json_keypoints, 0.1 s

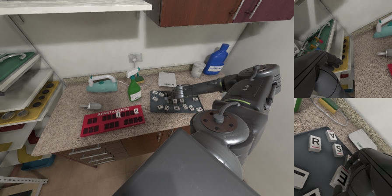R 371 -499 956, 0 0 -100, 83 -55 0, 23, tips 14 15 91, 14 63 91, 5 38 53, -9 35 47, -18 35 43. L 546 164 1296, 0 0 -100, -100 0 0, 81, tips 13 10 103, 18 -89 104, 3 -90 105, -11 -90 102, -24 -88 86. Base. Head -41 48. Camera 112 -53 1525, 50 -44 -75, -66 -75 0
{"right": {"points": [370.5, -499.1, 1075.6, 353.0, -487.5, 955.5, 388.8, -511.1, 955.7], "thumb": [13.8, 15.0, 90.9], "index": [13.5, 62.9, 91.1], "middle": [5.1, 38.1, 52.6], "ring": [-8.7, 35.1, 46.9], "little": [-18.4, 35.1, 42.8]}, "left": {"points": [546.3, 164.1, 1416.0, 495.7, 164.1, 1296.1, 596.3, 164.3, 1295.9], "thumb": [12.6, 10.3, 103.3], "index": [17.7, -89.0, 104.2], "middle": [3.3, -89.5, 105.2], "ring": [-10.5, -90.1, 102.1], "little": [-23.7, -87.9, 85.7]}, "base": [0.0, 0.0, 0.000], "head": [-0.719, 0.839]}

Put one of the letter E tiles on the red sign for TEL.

{"right": {"points": [370.8, -499.1, 1075.5, 359.5, -491.6, 955.5, 382.8, -507.0, 955.6], "thumb": [14.3, 30.6, 86.5], "index": [15.6, 47.8, 85.6], "middle": [5.1, 38.1, 52.5], "ring": [-8.9, 35.2, 46.7], "little": [-18.1, 35.2, 42.9]}, "left": {"points": [546.7, 164.2, 1415.8, 496.1, 164.1, 1296.0, 596.7, 164.3, 1295.7]}, "base": [25.9, 46.7, 0.000], "head": [-0.717, 0.839]}
